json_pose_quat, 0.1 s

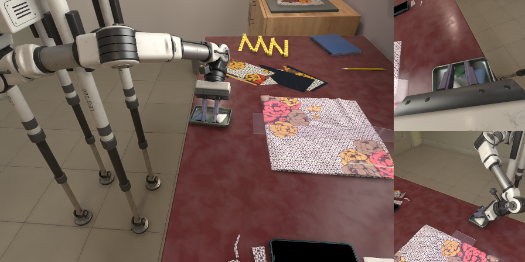R 129 556 20, 77 -4 -64, -7 -100 -2, 25. Camera 779 652 531, -74 -16 -65, -17 98 -5
{"arm": {"position": [0.129, 0.556, 0.020], "rotation": [0.005, 0.904, -0.037, 0.426], "gripper": 0.025}}

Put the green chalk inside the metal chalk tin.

{"arm": {"position": [0.129, 0.556, 0.015], "rotation": [0.007, 0.906, -0.036, 0.422], "gripper": 0.022}}
